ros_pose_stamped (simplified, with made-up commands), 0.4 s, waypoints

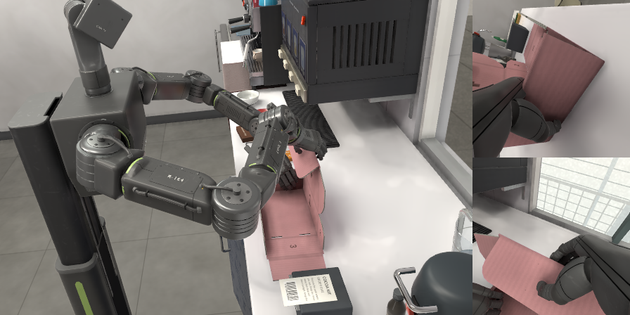R 557 7 1090, -3 47 -88, 100 4 -1, 27, tips 15 26 103, 17 64 105, 4 66 104, -10 72 102, -23 73 92. L 523 122 902, 41 -2 -91, 5 100 0, 5, tips 12 -34 103, 18 -51 104, 4 -52 105, -10 -52 102, -23 -54 91. Base. Camera 315 -1042 1725, 4 86 -51, 99 -10 -8
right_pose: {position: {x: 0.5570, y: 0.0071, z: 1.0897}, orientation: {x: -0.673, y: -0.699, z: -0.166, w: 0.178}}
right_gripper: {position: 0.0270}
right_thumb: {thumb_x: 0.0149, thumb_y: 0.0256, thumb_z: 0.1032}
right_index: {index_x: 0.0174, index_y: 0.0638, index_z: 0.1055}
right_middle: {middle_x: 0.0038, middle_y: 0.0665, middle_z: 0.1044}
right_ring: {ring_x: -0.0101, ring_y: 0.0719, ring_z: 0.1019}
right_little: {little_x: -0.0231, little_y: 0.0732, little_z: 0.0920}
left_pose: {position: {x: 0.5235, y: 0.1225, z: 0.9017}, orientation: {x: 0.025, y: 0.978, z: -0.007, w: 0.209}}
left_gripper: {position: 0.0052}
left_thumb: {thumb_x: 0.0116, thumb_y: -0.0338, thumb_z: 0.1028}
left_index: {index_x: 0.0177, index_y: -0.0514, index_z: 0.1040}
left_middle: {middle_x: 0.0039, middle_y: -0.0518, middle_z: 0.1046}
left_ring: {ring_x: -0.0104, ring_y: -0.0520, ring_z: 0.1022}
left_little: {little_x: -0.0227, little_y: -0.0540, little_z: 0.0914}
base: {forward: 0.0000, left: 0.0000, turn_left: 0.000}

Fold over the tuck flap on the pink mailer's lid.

right_pose: {position: {x: 0.5618, y: 0.0077, z: 1.0790}, orientation: {x: -0.673, y: -0.699, z: -0.166, w: 0.176}}
right_gripper: {position: 0.0474}
right_thumb: {thumb_x: 0.0111, thumb_y: 0.0048, thumb_z: 0.1043}
right_index: {index_x: 0.0176, index_y: 0.0652, index_z: 0.1057}
right_middle: {middle_x: 0.0035, middle_y: 0.0646, middle_z: 0.1053}
right_ring: {ring_x: -0.0101, ring_y: 0.0651, ring_z: 0.1019}
right_little: {little_x: -0.0231, little_y: 0.0682, little_z: 0.0919}
left_pose: {position: {x: 0.5242, y: 0.1241, z: 0.8902}, orientation: {x: 0.028, y: 0.977, z: -0.008, w: 0.213}}
left_gripper: {position: 0.0000}
left_thumb: {thumb_x: 0.0139, thumb_y: -0.0437, thumb_z: 0.0996}
left_index: {index_x: 0.0174, index_y: -0.0483, index_z: 0.1030}
left_middle: {middle_x: 0.0039, middle_y: -0.0492, middle_z: 0.1037}
left_ring: {ring_x: -0.0103, ring_y: -0.0500, ring_z: 0.1020}
left_little: {little_x: -0.0226, little_y: -0.0540, little_z: 0.0914}
base: {forward: 0.0000, left: -0.0001, turn_left: 0.000}
